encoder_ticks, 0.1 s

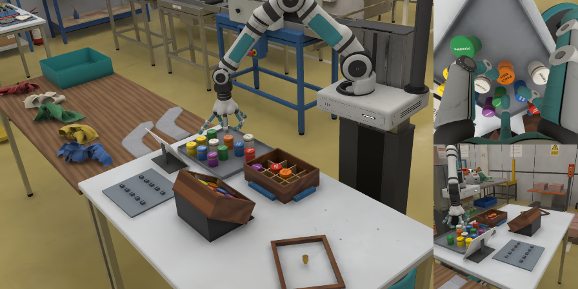R joints 51 35 106 0 39 -130, 385 -405 87, 0 0 -100, 19 98 0, 46, tips 0 -31 133, 112 -37 130, 18 25 133, -18 25 133, -113 -37 129. Torso joints 758. Base. Camera 1601 1039 1044, -55 -69 -48, -74 66 -10
2631,2450,3254,2046,2490,565,46,0,-31,133,112,-37,130,18,25,133,-18,25,133,-113,-37,129,758,0,0,2048

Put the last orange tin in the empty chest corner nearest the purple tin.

2629,2464,3252,2046,2478,568,46,0,-31,133,112,-37,130,18,25,133,-18,24,133,-113,-36,129,758,0,0,2048
